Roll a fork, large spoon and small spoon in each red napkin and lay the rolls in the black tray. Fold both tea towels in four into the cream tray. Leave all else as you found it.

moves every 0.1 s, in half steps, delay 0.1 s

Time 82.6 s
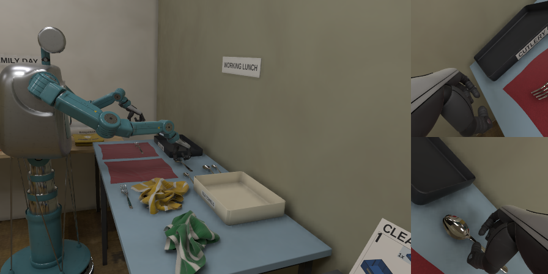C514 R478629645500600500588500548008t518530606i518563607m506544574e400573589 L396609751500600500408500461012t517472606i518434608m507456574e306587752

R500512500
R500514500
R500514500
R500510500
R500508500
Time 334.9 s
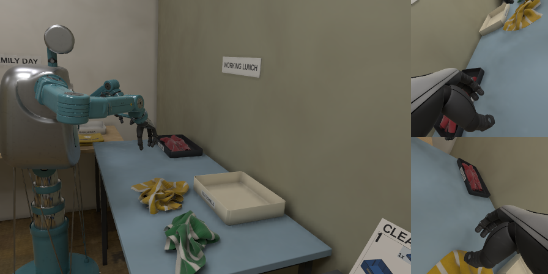C514 R444592574500600500546500589044t515517624i521577625m504576625e403540486 L395591689500600500405500530045t515483624i522423626m504423626e315580720

B482433501
B482434501
B482436500
B483438500
L499500502 B484441501
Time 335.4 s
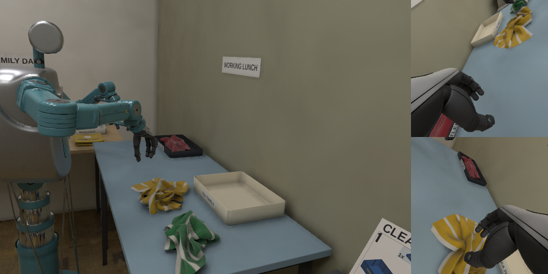C514 R448592540500600500546500589044t515517624i521577625m504576625e408540456 L399591655500600500404500530045t515483624i522423626m504423626e319580689

B485446501
B486451500
B488456500
B490462501
B491469501
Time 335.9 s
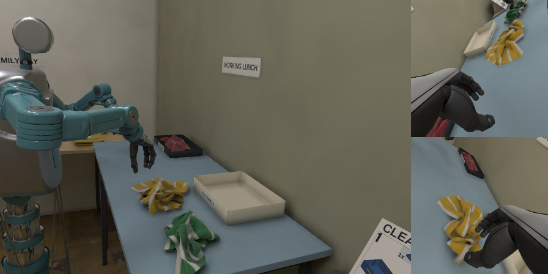C514 R452592510500600501545499589044t515517624i521577625m504576625e412540422 L403591624500600500404500529045t515483624i522423626m504423626e323580655

B493477500
B496485500
B498493500
hold
hold
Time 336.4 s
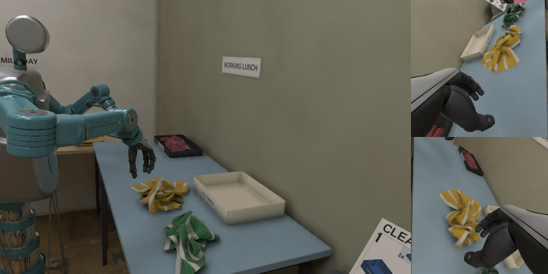C514 R453592502500600500545500589044t515517624i521577625m504576625e413540414 L404591617500600500404500529045t515483624i522423626m504423626e324580647

hold
hold
L502500496i500501500
L507500488500502500500
L514500476500504500500
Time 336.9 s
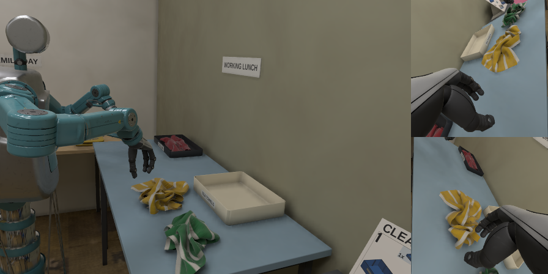C514 R453591502500600500545500589044t515517624i521577625m504576625e413540415 L404591616500600500405500530044t515483624i521424626m504423626e325580647

L522504462500508500500
L532506448500510500500
L540512434500512500500
L546518421500514500500
L547524418500516500500
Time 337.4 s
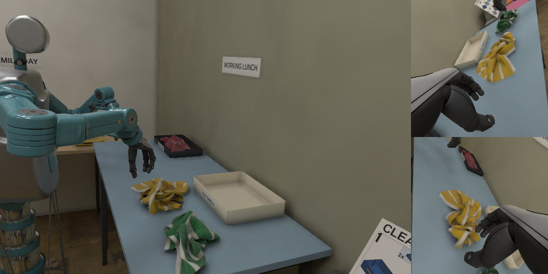C514 R453592502500600500545500589044t515517624i521577625m504576625e413540415 L412593604500600500407500537044t515483624i521424626m504423626e335583643

L549528419500518500500
L548534420499518497500
L546538421499518497500
L545542423500518500500
L544546425500516500500
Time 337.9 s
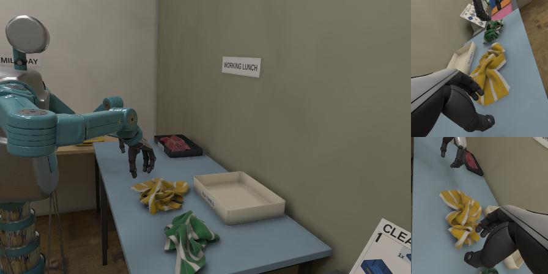C514 R453591502500600500545500589044t515517624i521577625m504576625e413540415 L426603580499600500415499553044t515483624i521424626m504423626e354589629

L542552429498514499500
L538558434498512499500
L531558446501510498500
L524552458501508498500
L517540470498506499500
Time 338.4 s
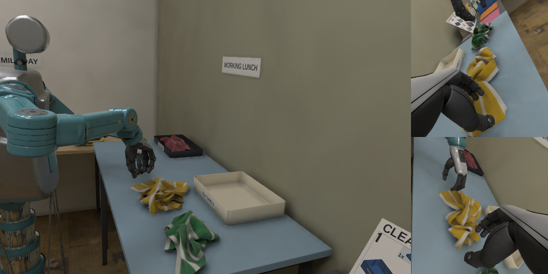C514 R453592502500600500545500589044t515517624i521577625m504576625e413540415 L435617565500600500422499562044t515483624i521424626m504423626e360592618

L512528481498504499500
L506514492
L502506496
hold
L500500500
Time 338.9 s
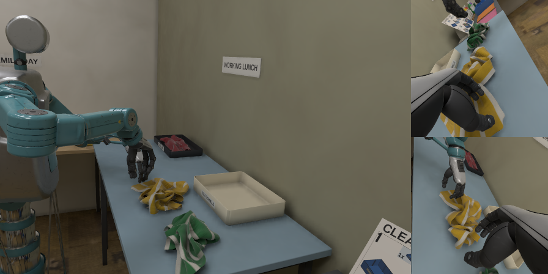C514 R453592502500600500545500589044t515517624i521577625m504576625e413540415 L437621562500600500423500563044t515483624i521424626m504423626e361593615

hold
hold
hold
L499498502
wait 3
L500516500
L499532502
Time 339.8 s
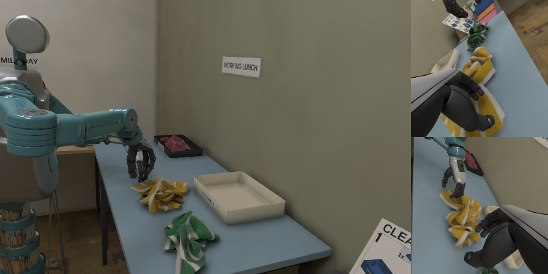C514 R453592502500600500545500589044t515517624i521577625m504576625e413540415 L437622562500600500423500563044t515483624i521424626m504423626e361593615

L497542501
L498538499
L500524500
hold
hold
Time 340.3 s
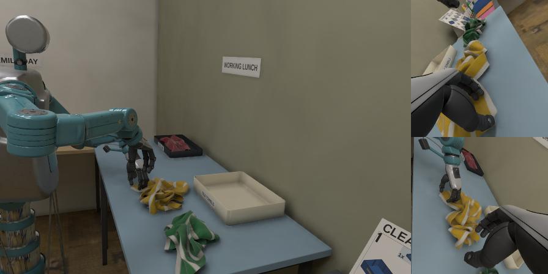C514 R453592502500600500545500589044t515517624i521577625m504576625e413540415 L436629562500600500423500563044t515483624i521424626m504423626e358595615

hold
L500502500
L500506500
L500508500
L500508500
L500508500
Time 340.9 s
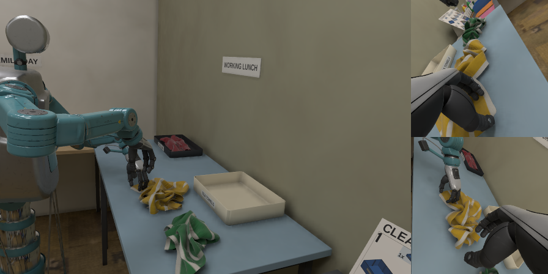C514 R453592502500600500545500589044t515517624i521577625m504576625e413540415 L436631562500600500423500563044t515483624i521424626m504423626e358595614

L500512500
hold
Li499499500
L497512501t500499501m501500500
hold
Lt500498501m501499500
Li500499500m500499500
Lt501499500
hold
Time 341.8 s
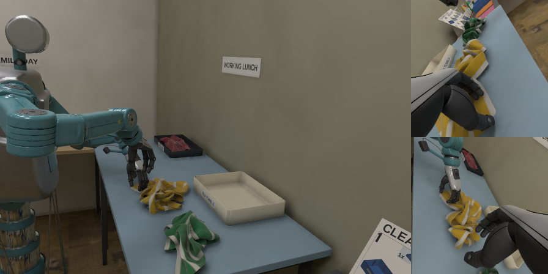C514 R453592502500600500545500589044t515517624i521577625m504576625e413540415 L436631562500600500423500563044t515483625i521424625m505423625e358595614

Lt501494499i501504500m500504500
Li501505500m500505500
L499510502
Lt500496500i500505500m500505500
Lt500497500i500505500m500505500
Lt500497500i500505500
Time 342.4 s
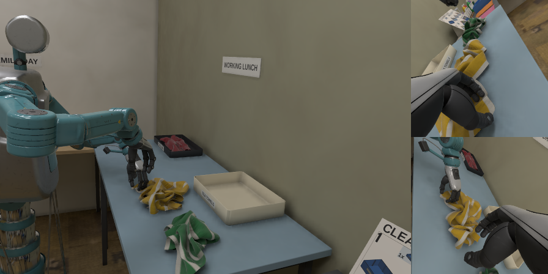C514 R453592502500600500545500589044t515517624i521577625m504576625e413540415 L436631562500600500423500563034t515478624i521429625m505430625e358595614

Lt500496500i500505500m500505500
Li500505500m499505500
Lt500496500i500505500
Lt500496500i500505500m500505500
Lt500496500i500505500m500505500
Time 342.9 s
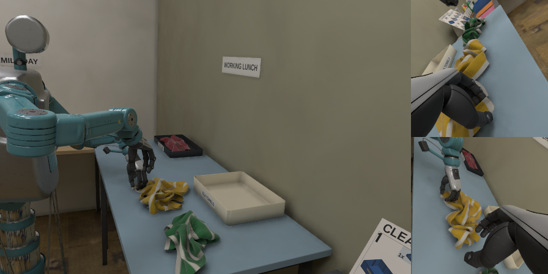C514 R453591502500600500545500589044t515517624i521577625m504576625e413540415 L436631562500600500423500563024t515476624i521436625m504436625e358595614

Lt500495500i500505500m500505500
Lt500495500i500505500m500505500
Lt500495500i500505500m500505500
Lt500495500i500505500m500505500
Lt500495500i500505500m500505500
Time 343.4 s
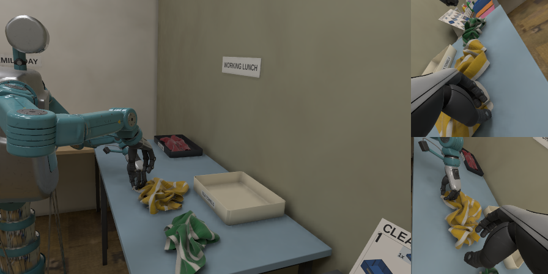C514 R453591502500600500545500589044t515517624i521577625m504576625e413540415 L436631562500600500423500563012t515471624i521444625m504444625e358595614

Lt500494500i500505500m500505500
Lt501494500i500506500m500505500
Lt501498500i500506499m500506500
Lt502490498i499506498m500503499
L498510499t503480494i498512495m501506497
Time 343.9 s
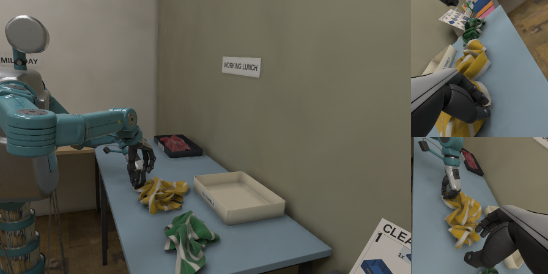C514 R453591502500600500545500589044t515517624i521577625m504576625e413540415 L436630562500600500423500563002t514467625i522450626m504451626e358595614

Lt504471489i497517492m501508495
Lt504473488i498518491
hold
Lt504474489i497517492
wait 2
L498510504m501509496
